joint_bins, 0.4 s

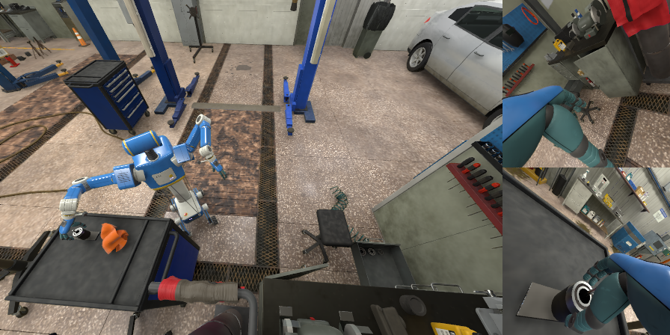R joints -48 75 73 123 -115 99 -124, 307 -590 1143, 0 -5 -100, 54 -84 4, 67, tips 15 6 124, 21 88 125, 4 88 125. L joints 52 137 -36 135 102 -60 56, 393 384 1180, 0 0 -100, -92 -39 0, 96, tips 15 12 123, 21 -106 124, 4 -106 125. Torso joints 616. Base. Camera 1171 198 2273, -51 32 -80, 52 85 1

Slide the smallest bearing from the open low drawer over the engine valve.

129 130 131 126 130 130 127 179 128 128 128 128 128 128 128 128 128 128 128 128 128 128 128 128 255 128 128 128 128 128 128 128 128 128 128 128 128 128
